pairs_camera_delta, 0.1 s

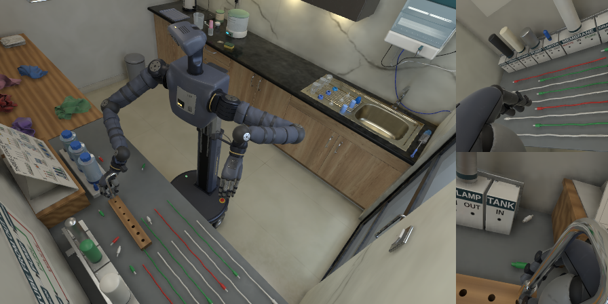R -580 214 1274, 7 86 51, -86 31 -40, 10, tips 15 34 123, 25 58 125, 7 59 125, -10 40 60, -21 39 55. L -10 131 1056, -11 67 74, 26 -70 67, 96, tips 15 12 123, 21 -106 124, 4 -106 125, -13 -107 122, -28 -104 102. Base. Camera 2079, 11 -67 -74

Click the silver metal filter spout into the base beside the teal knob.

R: position x=-12 y=-33 z=-30 rotation rx=+0.5 ry=+0.4 rz=+0.4 grip=-10 thumb thumb_x=+2 thumb_y=+15 thumb_z=-5 index index_x=-2 index_y=-8 index_z=-3 middle middle_x=-1 middle_y=-9 middle_z=-4 ring ring_x=+0 ring_y=+1 ring_z=-3 little little_x=+0 little_y=+1 little_z=-2 | L: position x=+0 y=+0 z=+0 | base forward=+0 left=+0 turn_left=+0.0
